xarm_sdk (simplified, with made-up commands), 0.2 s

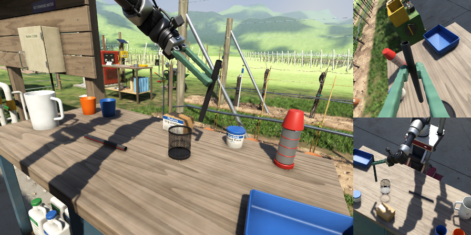R 719 -68 279, 7 -79 -61, -96 12 -26, 16. Camera 198 -282 345, 81 50 -32, 53 -84 3
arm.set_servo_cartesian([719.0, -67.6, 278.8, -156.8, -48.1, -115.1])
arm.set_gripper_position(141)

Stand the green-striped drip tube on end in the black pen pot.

arm.set_servo_cartesian([718.7, -42.4, 293.6, -159.2, -55.4, -107.7])
arm.set_gripper_position(99)
